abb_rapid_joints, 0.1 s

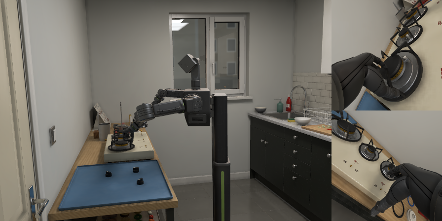R joints 95 99 -90 121 87 -59 9, 423 -398 256, -1 0 -100, 97 25 -1, 81, tips 13 -11 103, 18 89 104, 3 90 105, -10 91 102, -23 86 87. L joints 87 35 -108 111 27 -49 76, 536 25 139, 22 -8 -97, -84 48 -23, 41, tips 13 -2 105, 14 -73 105, 5 -38 53, -8 -36 47, -18 -35 43. Torso joints 829. Base. Camera 61 1915 609, 10 -99 -14, -99 -10 -3
T_ROB_R: MoveAbsJ [95.5,98.9,-89.7,121.3,86.9,-59.0,9.1], vmax, fine, tool0;
T_ROB_R: g_MoveTo 80.6;
T_ROB_R: Set_thumb [12.9,-11.0,103.1];
T_ROB_R: Set_index [17.6,89.2,103.8];
T_ROB_R: Set_middle [3.3,90.3,104.7];
T_ROB_R: Set_ring [-10.1,90.6,102.0];
T_ROB_R: Set_little [-23.2,86.4,86.5];
T_ROB_L: MoveAbsJ [86.8,34.9,-108.4,111.4,27.4,-49.0,75.9], vmax, fine, tool0;
T_ROB_L: g_MoveTo 40.8;
T_ROB_L: Set_thumb [13.3,-2.2,104.7];
T_ROB_L: Set_index [13.5,-73.1,105.4];
T_ROB_L: Set_middle [5.5,-38.0,52.7];
T_ROB_L: Set_ring [-8.3,-35.7,47.0];
T_ROB_L: Set_little [-18.3,-35.2,42.8];
Set_torso [828.8];
Set_base [0.0,0.0,0.0];

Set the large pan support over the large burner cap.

T_ROB_R: MoveAbsJ [95.5,99.0,-89.7,121.4,86.9,-59.0,9.1], vmax, fine, tool0;
T_ROB_R: Set_ring [-10.0,90.6,102.0];
T_ROB_R: Set_little [-23.8,88.8,84.9];
T_ROB_L: MoveAbsJ [85.7,34.8,-108.3,110.9,25.8,-48.8,76.4], vmax, fine, tool0;
T_ROB_L: g_MoveTo 25.5;
T_ROB_L: Set_thumb [15.2,-38.1,98.7];
T_ROB_L: Set_index [15.8,-40.1,98.7];
T_ROB_L: Set_middle [5.5,-37.3,53.5];
T_ROB_L: Set_ring [-8.4,-35.9,46.9];
T_ROB_L: Set_little [-18.0,-35.2,42.7];
Set_base [0.0,-0.1,0.0];
